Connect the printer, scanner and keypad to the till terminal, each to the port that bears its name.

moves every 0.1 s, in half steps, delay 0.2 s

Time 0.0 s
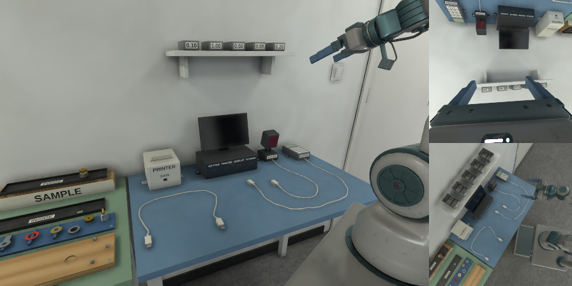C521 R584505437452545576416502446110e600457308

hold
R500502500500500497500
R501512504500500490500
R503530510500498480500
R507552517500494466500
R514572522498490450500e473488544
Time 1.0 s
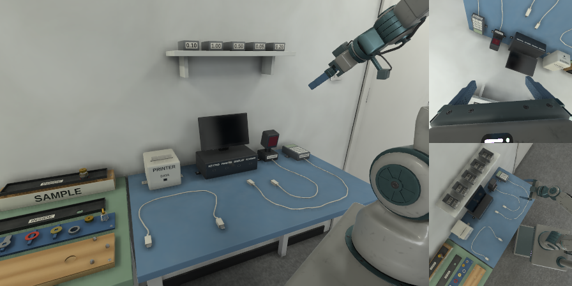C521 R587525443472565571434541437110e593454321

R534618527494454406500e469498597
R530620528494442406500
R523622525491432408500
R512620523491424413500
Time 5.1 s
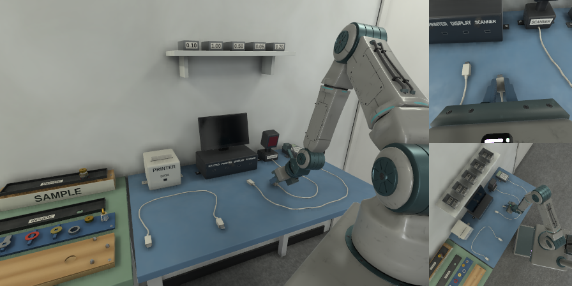C521 R561622457470573562590500544017e593492409

R432480546500508500500
R430498553500508500500
R445506550500506500500
R464502543
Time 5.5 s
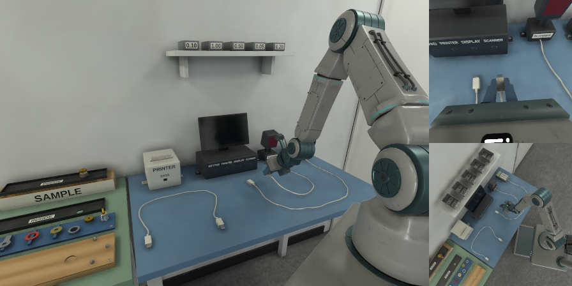C521 R551616464472573563592500540017e581489407

R482500530
R493500517
R497500510
hold
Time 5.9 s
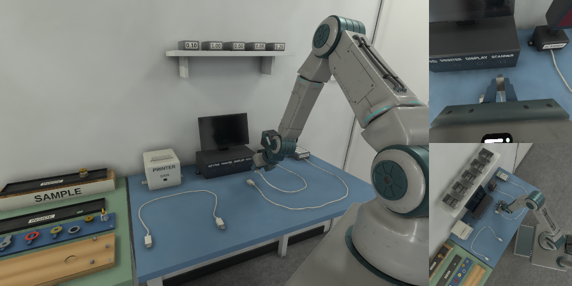C521 R544617472474573563592500538017e577492409

hold
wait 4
R501498509500502500500
R503496518
R501496522500502500500
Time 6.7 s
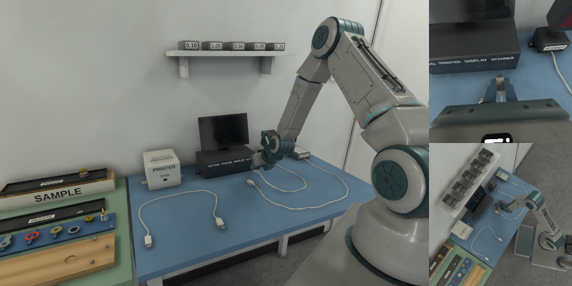C521 R544617473474573564593500538017e577492409

R499496523
R497496520
R497498517
R497500512
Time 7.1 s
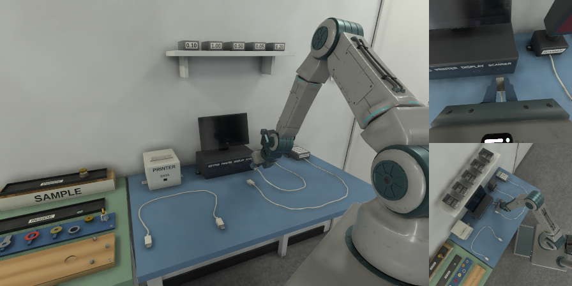C521 R544616477475573564593500537017e577493409

R495500511
R494502509
R494502512
R493502517
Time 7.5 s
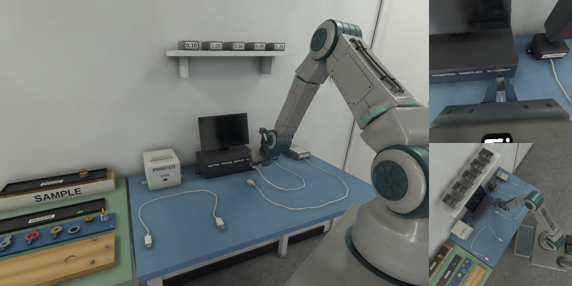C521 R543616480475573564593500537017e576493410

R492504520
R491504521
R490506524
R490506524
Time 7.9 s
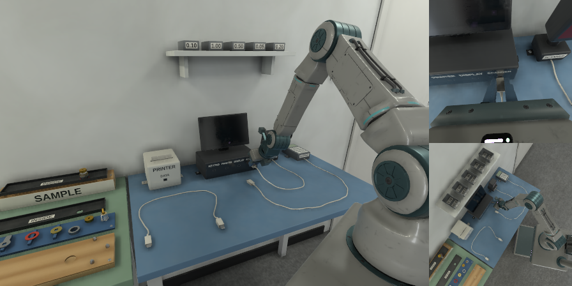C521 R543616481475574563593500537017e576494410

R492506523504500502500
hold
hold
R497502512
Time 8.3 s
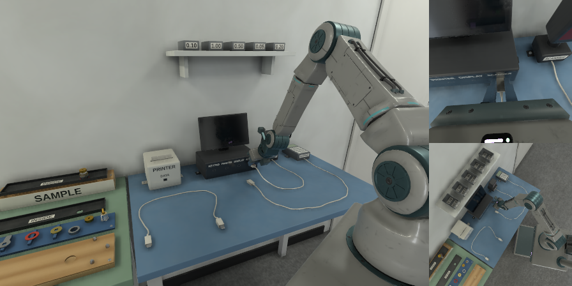C521 R542616482475573563593500537017e576494410

R497500507
R498500501
R500498497
hold
